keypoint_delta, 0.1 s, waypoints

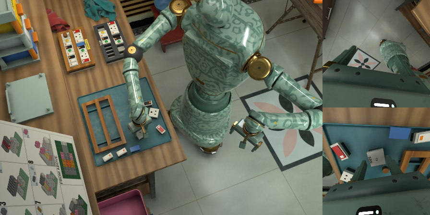R -94 1395 588, -2 100 0, -81 -1 -58, 57. L 373 1228 475, 0 100 0, -72 0 70, 110. Base. Camera 2214, 1 89 46, 100 -1 0

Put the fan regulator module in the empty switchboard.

R498508500501500501500500501 L500500500499500500499500500 B500500500
